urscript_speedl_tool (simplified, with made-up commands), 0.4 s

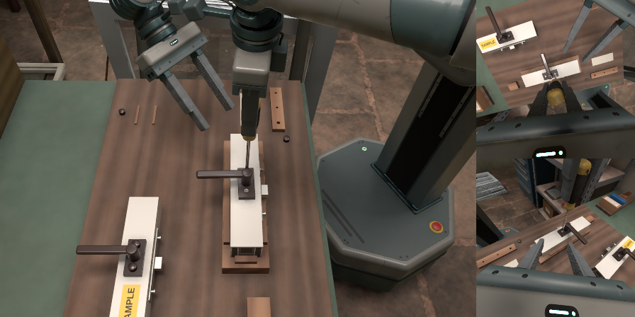R -31 609 555, 56 67 -49, -65 0 -76, 60. L 32 528 471, 0 100 0, 12 -1 99, 33. Base. Camera 790, 2 80 59, 100 -2 0

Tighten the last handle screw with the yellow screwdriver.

right: speedl(in_tool([0.000, 0.000, 0.000, 0.00, 0.00, 0.00]), a=5)
right: rq_move(135)
left: speedl(in_tool([0.003, 0.000, 0.000, 0.01, 0.02, -2.24]), a=5)
left: rq_move(210)
set_base([0.000, 0.000, 0.000])
